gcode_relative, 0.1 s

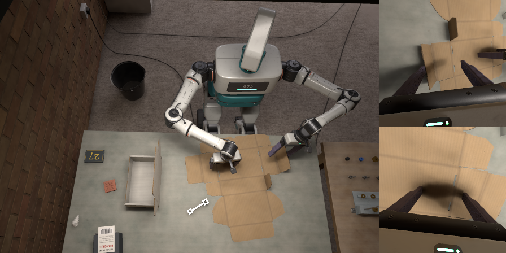R 492 -123 15, 1 0 -100, 10 -99 0, 120. L 460 162 99, 18 -31 -93, 10 -94 33, 107. Base. Camera 895 -318 1518, -39 1 -92, 2 100 1

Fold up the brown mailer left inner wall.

T1 G91 G1 X0.0 Y0.0 Z0.0 A0.0 B0.0 C0.0 S120.1
T2 G91 G1 X1.4 Y-13.4 Z-1.7 A-2.0 B0.4 C0.0 S105.4
